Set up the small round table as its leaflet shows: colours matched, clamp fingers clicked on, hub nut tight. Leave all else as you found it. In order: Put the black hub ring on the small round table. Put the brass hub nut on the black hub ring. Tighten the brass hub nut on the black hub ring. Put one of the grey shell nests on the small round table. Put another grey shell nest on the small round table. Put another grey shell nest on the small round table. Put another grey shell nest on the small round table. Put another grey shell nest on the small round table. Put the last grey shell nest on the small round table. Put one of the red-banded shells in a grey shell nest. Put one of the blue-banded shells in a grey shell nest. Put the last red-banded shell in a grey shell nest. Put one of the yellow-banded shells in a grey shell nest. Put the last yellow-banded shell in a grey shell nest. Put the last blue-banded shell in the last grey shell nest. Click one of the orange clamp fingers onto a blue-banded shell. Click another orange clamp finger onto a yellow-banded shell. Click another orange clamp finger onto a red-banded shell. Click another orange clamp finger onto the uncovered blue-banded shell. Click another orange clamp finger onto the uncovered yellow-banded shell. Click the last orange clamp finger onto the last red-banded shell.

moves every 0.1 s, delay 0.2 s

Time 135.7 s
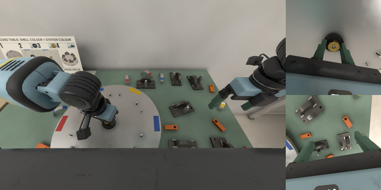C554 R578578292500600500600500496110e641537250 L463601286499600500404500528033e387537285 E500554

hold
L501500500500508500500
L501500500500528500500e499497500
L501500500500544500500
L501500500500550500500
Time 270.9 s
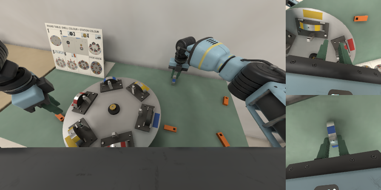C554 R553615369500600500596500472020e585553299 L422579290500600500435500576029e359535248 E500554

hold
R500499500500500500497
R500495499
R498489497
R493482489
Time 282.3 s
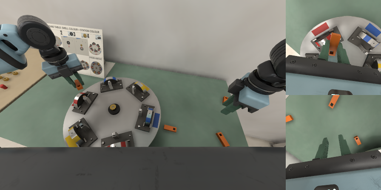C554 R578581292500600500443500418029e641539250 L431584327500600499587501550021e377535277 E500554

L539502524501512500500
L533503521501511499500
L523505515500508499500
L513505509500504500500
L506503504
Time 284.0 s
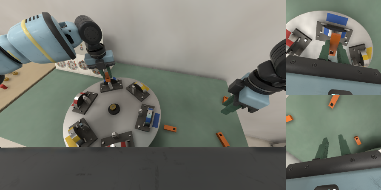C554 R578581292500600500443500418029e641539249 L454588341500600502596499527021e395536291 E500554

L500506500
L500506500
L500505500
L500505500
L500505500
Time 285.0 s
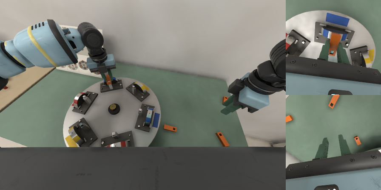C554 R578581292500600500443500418029e641539250 L455593341501600502596499527021e395539292 E500554

L500505500
L500502500
L500500500
Le500496500
hold
hold
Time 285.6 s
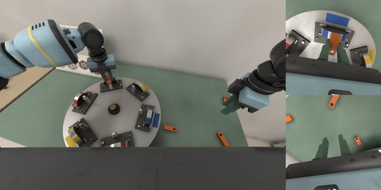C554 R578581292500600500443500418029e641539249 L455593341500600501596499527021e395538291 E500554

R501500501500501500507 L500500500501501500515
R506504504500505500500
R513509509500511500500 L499499500
R522515516500520500500 L500495500
R531520522500528500500 L500490499
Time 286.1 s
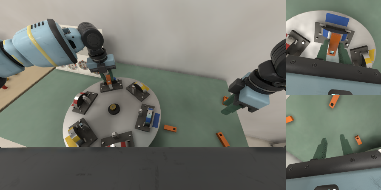C554 R580582293500600500438500421036e642539248 L455593341500600502597499526036e395537291 E500554

R537524526500533500500 L497484495
R539526529500535500500 L493480490
R540526529501536499500 L487482480
R540526529501536499500 L480488470499499500500
R540526529501536499500 L475493463e470496476
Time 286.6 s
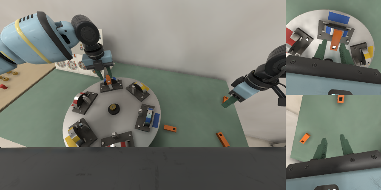C554 R598594307499600499406499467036e643543244 L452585337500600502597499526036e390534288 E500554

R539526529501536499500 L472495459499500500500e466497470
R538525528501535500500 L471497457e467498467
R534523525500531500500 L471498456
R525516519500523499500 L471497456499500500500
R516511513501515499500 L472497457
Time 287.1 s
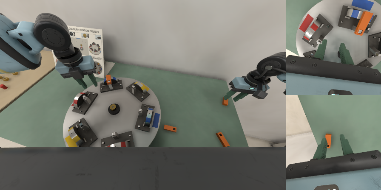C554 R619608322499600499406499533036e641546249 L438582316500600502596499527036e372533271 E500554

R508504507501508499500 L473497460
R502501502 L476497464
L482498473
L489499483
L495500492
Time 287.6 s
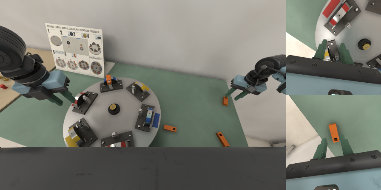C554 R625612327500600500414500551036e640548252 L424580295500600502596499527036e360536251 E500554

L498500498499500500500
hold
hold
R500503500
R499506501
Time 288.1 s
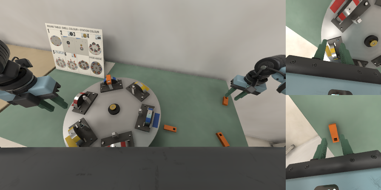C554 R625612327500600500414500551036e640548252 L422580291500600501596500527036e359536248 E500554

R499512501
R499516501
R499517500
R499516500e499501502
R500513500
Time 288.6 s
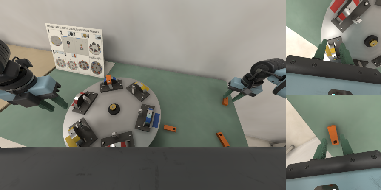C554 R625618327500600500414500551036e640550253 L422580291500600501596500527036e359536248 E500554

R500508501
R500504500501500501500
hold
R500500500500500500500
hold
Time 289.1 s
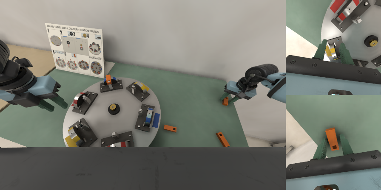C554 R625623327499600500414499551036e640550253 L422580291500600501596500527036e359536248 E500554

R500500500500500500464
hold
hold
hold
R499499500
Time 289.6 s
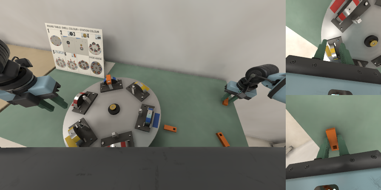C554 R625623327499600500414499551021e639550253 L422580291500600501596500527036e359536248 E500554

R498495500
R496490500500498500500
R487485501500492500500
R476482502500485500500
R463482502500477500500
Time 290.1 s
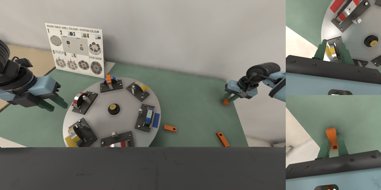C554 R622619327499600500411499546021e639549253 L422580291500600501596500527036e359536248 E500554

R454484502499471500500
R450485502499469500500
R448485502500468500500e489495521
R448486501500467500500
R448485502500467500500
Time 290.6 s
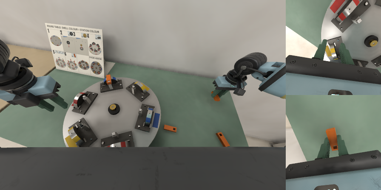C554 R597610328500600500400500495021e636547261 L422580291500600501596500527036e359536248 E500554

R448486502499468500500
R448486502499468500500
R448486502500468501500
R448485502500468501500
R448486502500467500500e472492528
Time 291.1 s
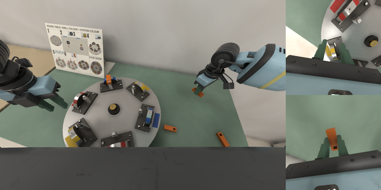C554 R569602329500600500422500438021e625546276 L422580291500600501596500527036e359536248 E500554

R448486502500467500500
R448485502500468500500
R448485502500468500500
R448486502500468500500
R448486503500468500500
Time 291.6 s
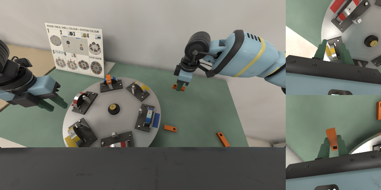C554 R540594330500600500473500404021e607542291 L422580291500600501596500527036e359536248 E500554

R448485502500468500500
R448486502500467500500
R448487502500467500500
R449489502500468500500
R453494502500470500500
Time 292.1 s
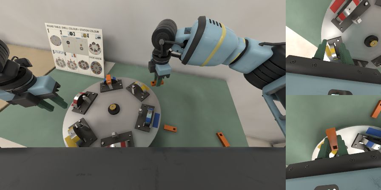C554 R512586331500600500535500406021e582539301 L422580291500600501596500527036e359536248 E500554

R458499502500473500500
R470503501500481501500
R483504501500489501500
R493503501500495500500
hold
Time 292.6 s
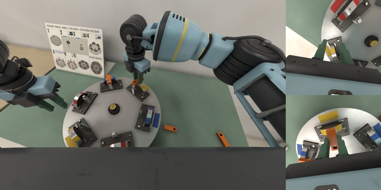C554 R493585331500600499570500429021e564538303 L422580291500600501596500527036e360536248 E500554

hold
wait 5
R500501499
R500503498
R499504497500500501500
R499504498
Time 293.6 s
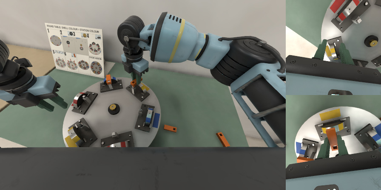C554 R492586331500600500571499429021e563538303 L422580291500600501596500527036e359536248 E500554

R499504499
R500505499
R500505499
R500505500
R500505500
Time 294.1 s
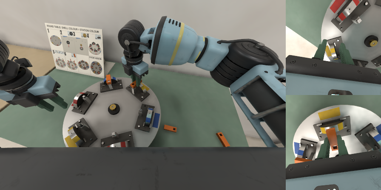C554 R492589330500600500571500429021e564540303 L422580291500600501596500527036e359536248 E500554

R500506500
R500506500
R500505500
R500505500
R500507500
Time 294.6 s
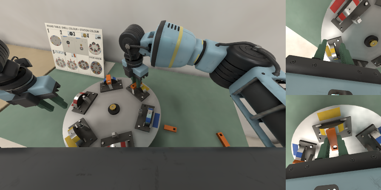C554 R492591330499600500571500429021e564541303 L422580291500600501596500527036e359536248 E500554

R500509500
R500511500
hold
R500507499
R500505499
